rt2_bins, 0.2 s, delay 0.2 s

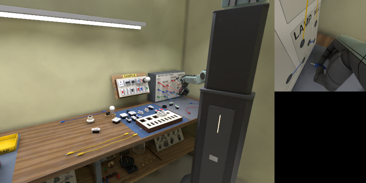R 528 547 48, -4 43 -90, 94 -28 -18, 0, tips 22 42 129, 25 67 131, 8 54 75, -14 51 68. Base. Camera -1071 -144 551, 74 62 -26, 65 -76 0

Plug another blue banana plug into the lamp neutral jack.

0 128 128 128 128 128 128 255 128 128 128 128 128 128 128 128 129 129 128 129 128 128 128
